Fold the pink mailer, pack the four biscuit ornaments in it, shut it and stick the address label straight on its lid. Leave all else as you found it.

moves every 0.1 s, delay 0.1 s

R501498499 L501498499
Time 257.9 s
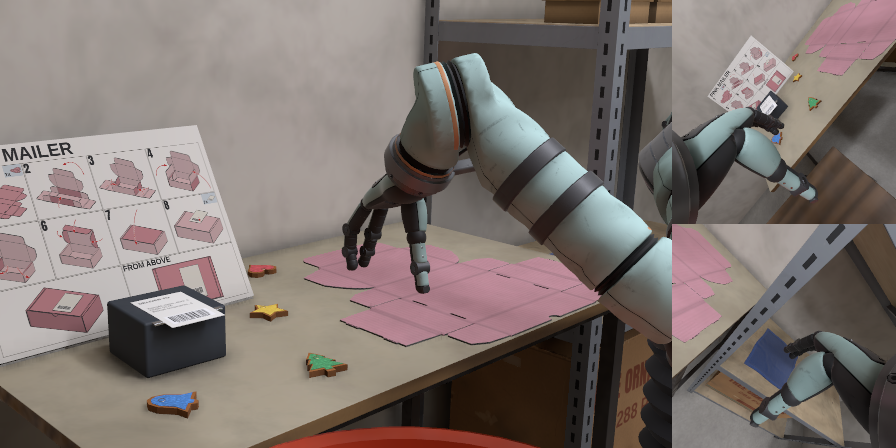C514 R657561643500600500442500581081t513490603i518589604m503590605e744514608 L514564461500600500558500419081t513510603i518411604m503411605e578563417

R501495499 L501495499e508485493
R501487498e501492499 L502488499e518458484
R502479498501500501500e502488500 L503480498501500501500e520442482
R503476499e502489502 L502476498e515443486
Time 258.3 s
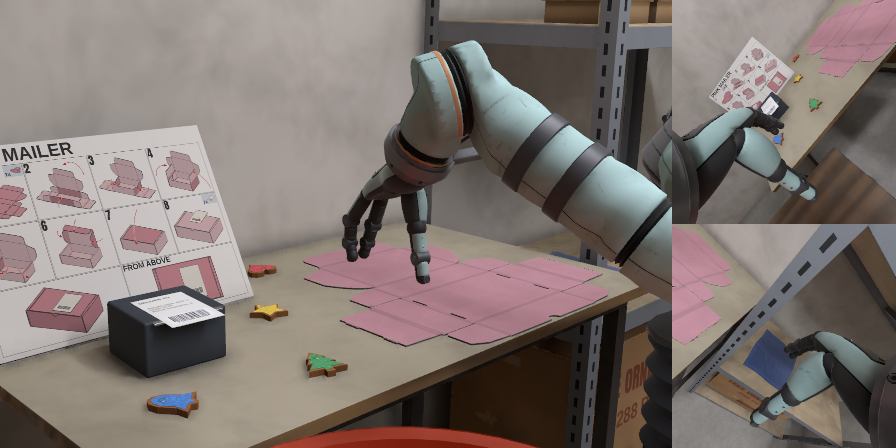C514 R657557642500600500442500581081t513490603i518589604m503590605e744512608 L514561461500600500558500419081t513510603i518411604m503410605e582554413

R502478500e501491505 L501477499e509449489
R500484501e500493506 L500483500500500500500e505458492
R499492501499500499500 L499491501e504471495
R499499501 Le503486498
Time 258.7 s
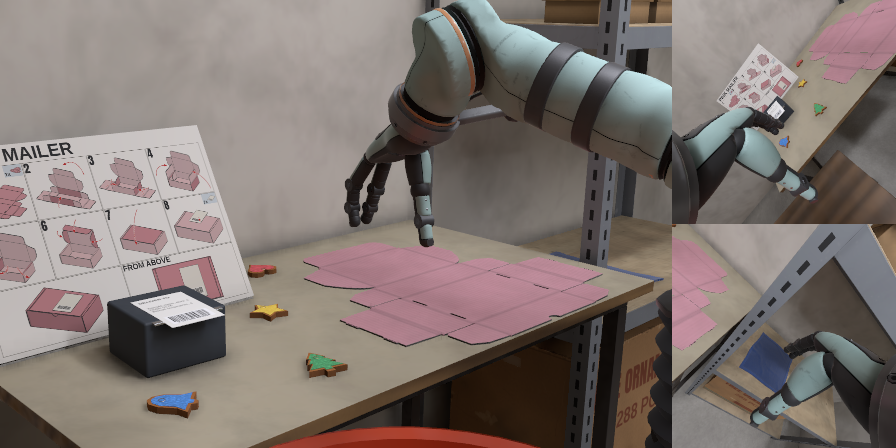C514 R658549642499600500442499581081t513490603i518589604m503590605e745508610 L514552461500600500558500419081t513510603i518411604m503410605e587531408

L500499501500500500500
L500498500
hold
hold
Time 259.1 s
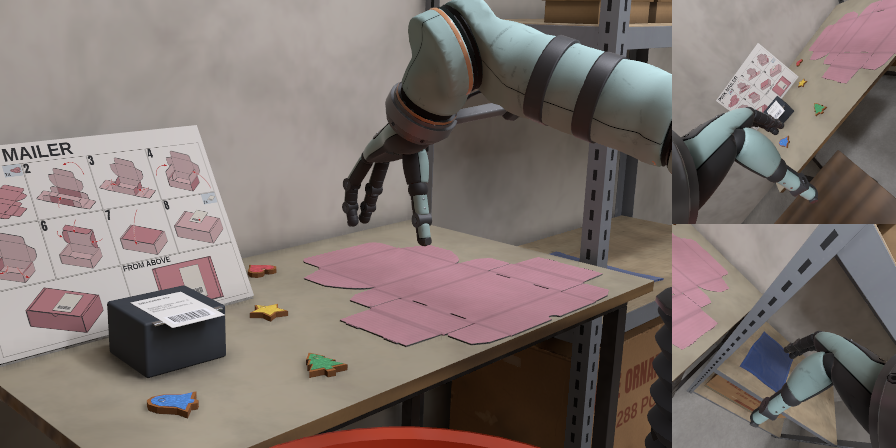C514 R657549643500600500442501581081t513490603i518589604m503590605e744508611 L514553461500600500558500419081t513510603i518411604m503410605e587527408

R501498498500500501500
R498500497498501503500
R494502494493503505500
R488503491489504508500
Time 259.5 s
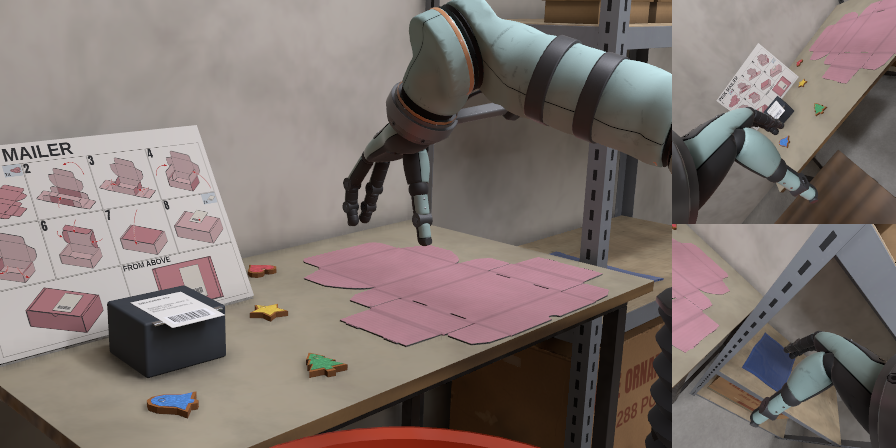C514 R656550642497600497443501582081t513490603i518589604m503590605e745508610 L514553461500600500558500419081t513510603i518411604m503410605e587527408

R483504487484506512500
R479505483478509515500e496507506
R475503479473512517500e494507507
R472499477468514519500e493511508
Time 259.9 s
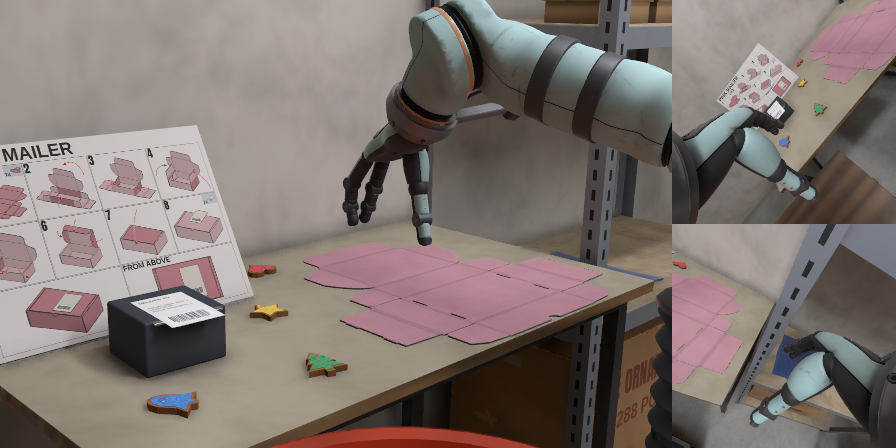C514 R647552634477593471451515586081t513490603i518589604m503590605e743512613 L514552461500600500558500419081t513510603i518411604m503410605e587527408

R468496476462517520500e493514509
R466492476456520519500e489517511
R464486478450522518500e488519512
R464481483443524517500e487519511
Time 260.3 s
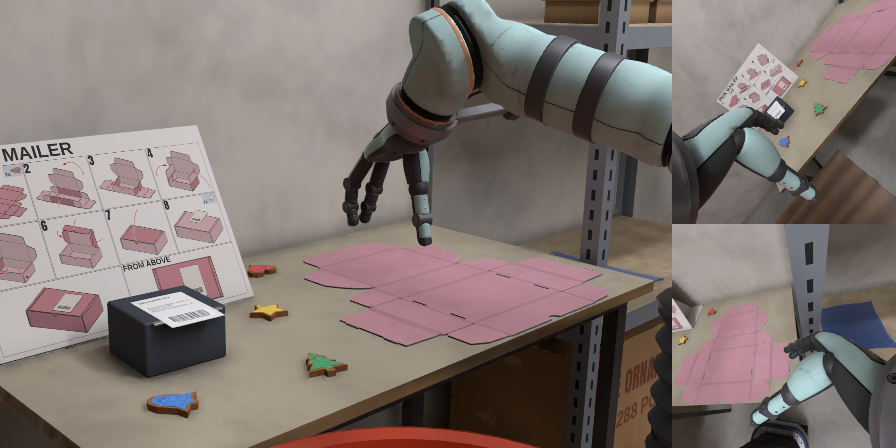C514 R631549623441551437465555576081t513490603i518589604m503590605e739518618 L514552461500600500558500419081t513510603i518411604m503410605e587527408

R464479490437526514500e486521511
R465478498431526510500e484522511
R467481506425526507500e483523510
R468487514420525503500e480523510
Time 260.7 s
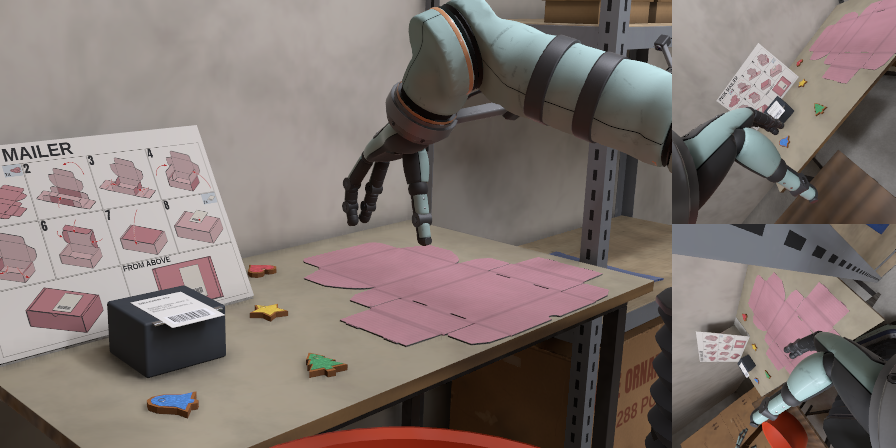C514 R614537620414476454470595508081t513490603i518589604m503590605e732527623 L514552461500600500558500419081t513510603i518411604m503410605e587527408

R469495520417523499500
R470503521416522497500
R471510517417520495500
R473514509421519493500
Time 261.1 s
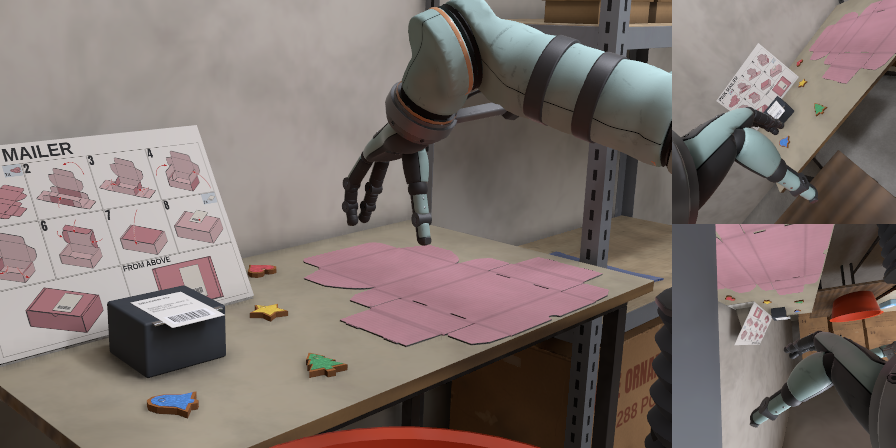C514 R599537631410469531458543420081t513490603i518589604m503590605e723537627 L514552461500600500558500419081t513510603i518411604m503410605e587527408

R475516500427518492500
R479520491431518491500
R484525485434519489500e475495507
R489529480438521487500e474491507
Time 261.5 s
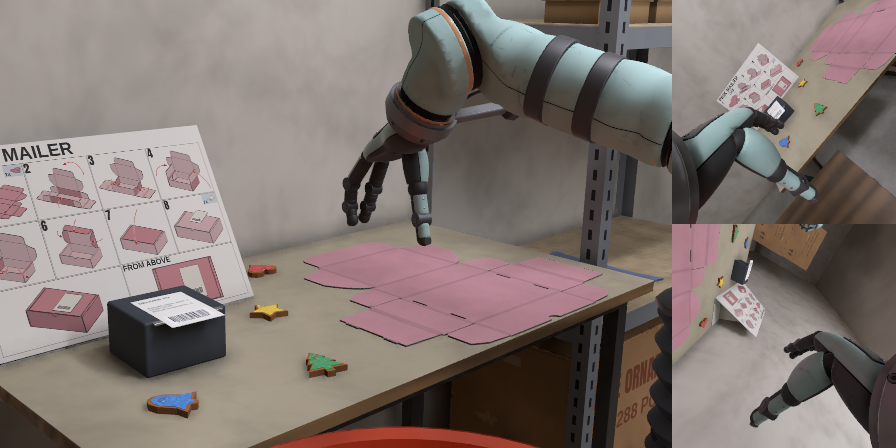C514 R589548631424535555435460435081t513490603i518589604m503590605e711540630 L514553461500600500558500419081t513510603i518411604m503410605e587527408

R495531475442522485500e474492505
R501533472447523484500e475491504
R506532471454525483500e475490504
R512530472461527482500e475489503
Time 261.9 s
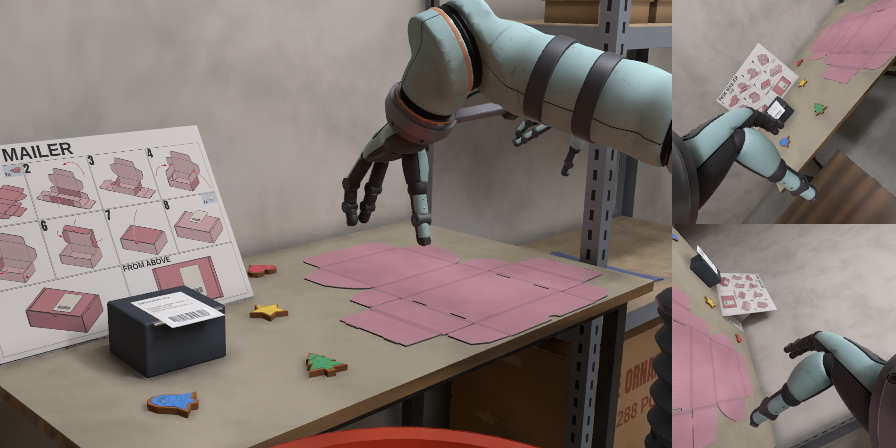C514 R588564619453585522413451506081t513490603i518589604m503590605e700537633 L514553461500600500558500419081t513510603i518411604m503410605e587527408

R517526474468527482500e475488501
R520522476475526483500e478488501
R522519479482525483500e478488500
R524514484488524484500e480487500
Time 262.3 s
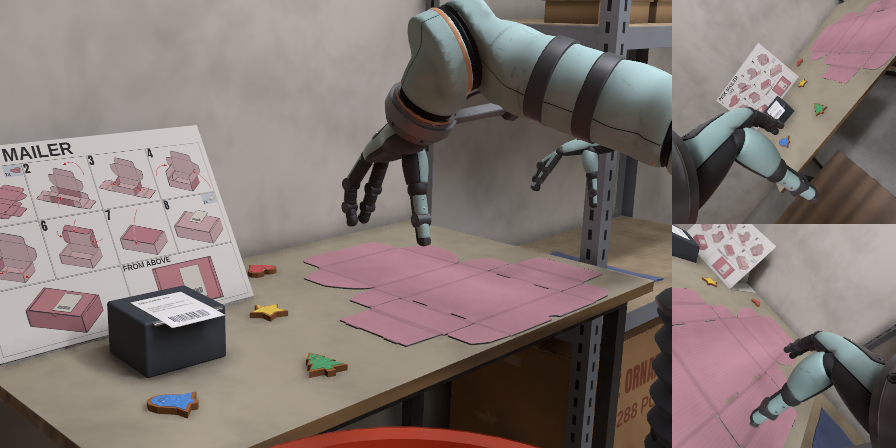C514 R596577607481598493419488557081t513490603i518589604m503590605e690533634 L514553461500600500558500419081t513510603i518411604m503410605e587527408

R524510488493522486500
R522507491496519488500
R520503494499516490500
R518501496501514492500e488492498
